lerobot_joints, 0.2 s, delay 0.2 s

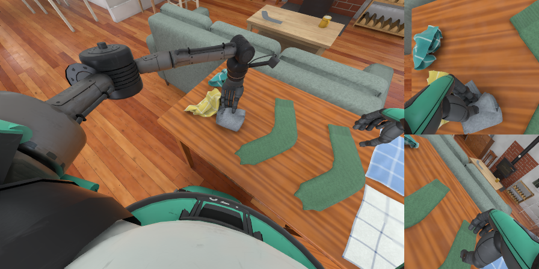R joints -20 61 28 124 55 -67 19, 431 -396 896, 0 0 -100, 100 -1 0, 44, tips 15 17 125, 21 76 125, 4 76 126, -13 77 121, -27 79 109. L joints 81 17 -86 74 76 -86 66, 490 -3 833, -60 -9 -79, -78 -12 61, 2, tips 14 -37 126, 22 -55 127, 4 -54 126, -13 -47 122, -28 -49 110. Torso joints 244. Base. Head 15 55. Camera 121 18 1277, 45 15 -88, 26 -97 -3
{"right_j1.pos": -20.0, "right_j2.pos": 60.5, "right_j3.pos": 27.8, "right_j4.pos": 123.9, "right_j5.pos": 54.9, "right_j6.pos": -66.6, "right_j7.pos": 19.1, "right_grip.pos": 46, "right_thumb_x.pos": 15.4, "right_thumb_y.pos": 17.3, "right_thumb_z.pos": 124.6, "right_index_x.pos": 21.0, "right_index_y.pos": 76.2, "right_index_z.pos": 125.1, "right_middle_x.pos": 3.8, "right_middle_y.pos": 76.4, "right_middle_z.pos": 125.5, "right_ring_x.pos": -12.7, "right_ring_y.pos": 76.7, "right_ring_z.pos": 121.5, "right_little_x.pos": -27.5, "right_little_y.pos": 78.8, "right_little_z.pos": 109.4, "left_j1.pos": 81.1, "left_j2.pos": 16.9, "left_j3.pos": -85.6, "left_j4.pos": 74.2, "left_j5.pos": 76.0, "left_j6.pos": -85.6, "left_j7.pos": 65.9, "left_grip.pos": 2, "left_thumb_x.pos": 14.2, "left_thumb_y.pos": -37.1, "left_thumb_z.pos": 125.6, "left_index_x.pos": 21.7, "left_index_y.pos": -54.7, "left_index_z.pos": 126.8, "left_middle_x.pos": 3.9, "left_middle_y.pos": -54.0, "left_middle_z.pos": 125.7, "left_ring_x.pos": -12.8, "left_ring_y.pos": -47.4, "left_ring_z.pos": 121.6, "left_little_x.pos": -27.9, "left_little_y.pos": -48.6, "left_little_z.pos": 109.7, "t1.pos": 244.2, "forward.pos": 0.0, "left.pos": 0.0, "turn_left.pos": 0.0, "pan.pos": 14.9, "tilt.pos": 55.1}

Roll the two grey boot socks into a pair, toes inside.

{"right_j1.pos": -20.0, "right_j2.pos": 60.6, "right_j3.pos": 27.8, "right_j4.pos": 124.0, "right_j5.pos": 54.9, "right_j6.pos": -66.6, "right_j7.pos": 19.2, "right_grip.pos": 46, "right_thumb_x.pos": 15.3, "right_thumb_y.pos": 17.4, "right_thumb_z.pos": 124.6, "right_index_x.pos": 20.5, "right_index_y.pos": 76.5, "right_index_z.pos": 125.6, "right_middle_x.pos": 3.8, "right_middle_y.pos": 76.6, "right_middle_z.pos": 125.6, "right_ring_x.pos": -12.8, "right_ring_y.pos": 76.5, "right_ring_z.pos": 121.6, "right_little_x.pos": -27.7, "right_little_y.pos": 78.4, "right_little_z.pos": 109.0, "left_j1.pos": 80.5, "left_j2.pos": 18.4, "left_j3.pos": -85.4, "left_j4.pos": 75.1, "left_j5.pos": 75.8, "left_j6.pos": -85.4, "left_j7.pos": 67.5, "left_grip.pos": 0, "left_thumb_x.pos": 16.6, "left_thumb_y.pos": -59.5, "left_thumb_z.pos": 116.6, "left_index_x.pos": 20.0, "left_index_y.pos": -40.5, "left_index_z.pos": 121.5, "left_middle_x.pos": 3.8, "left_middle_y.pos": -48.6, "left_middle_z.pos": 123.5, "left_ring_x.pos": -12.5, "left_ring_y.pos": -46.5, "left_ring_z.pos": 121.2, "left_little_x.pos": -27.9, "left_little_y.pos": -48.5, "left_little_z.pos": 109.7, "t1.pos": 244.2, "forward.pos": 0.1, "left.pos": 0.1, "turn_left.pos": 0.0, "pan.pos": 14.9, "tilt.pos": 55.1}
